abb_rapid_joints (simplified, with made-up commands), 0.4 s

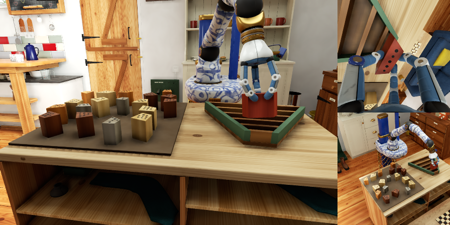R joints -19 45 -16 66 22 54 4, 698 142 144, 29 16 -94, 96 -11 27, 29, tips 0 -32 147, 15 9 147, -15 9 148. Torso joints 480. Base. Camera 1318 -7 285, -94 -17 -30, -17 99 -2
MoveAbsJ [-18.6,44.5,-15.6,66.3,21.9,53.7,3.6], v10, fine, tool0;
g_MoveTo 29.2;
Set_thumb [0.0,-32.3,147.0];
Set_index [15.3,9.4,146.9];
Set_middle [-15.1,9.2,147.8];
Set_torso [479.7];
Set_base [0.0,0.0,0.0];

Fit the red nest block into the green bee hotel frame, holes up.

MoveAbsJ [-18.8,45.8,-15.0,67.1,22.4,51.1,3.5], v50, fine, tool0;
g_MoveTo 14.3;
Set_thumb [0.0,-15.4,140.8];
Set_index [14.7,-1.0,144.3];
Set_middle [-14.7,-1.5,145.5];
Set_base [0.0,0.2,0.0];
